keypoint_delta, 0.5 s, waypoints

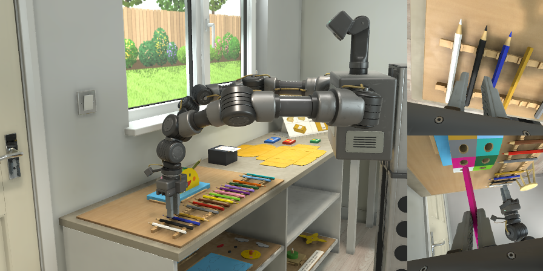R -123 394 1767, -26 59 -76, 95 -1 -32, 9. L -111 548 1401, 0 100 0, 55 0 83, 22. Base. Camera 614, 0 20 98, 100 2 0

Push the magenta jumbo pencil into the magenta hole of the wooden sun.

R501513506504479484488480490 L500500501499500499500500499 B500500500
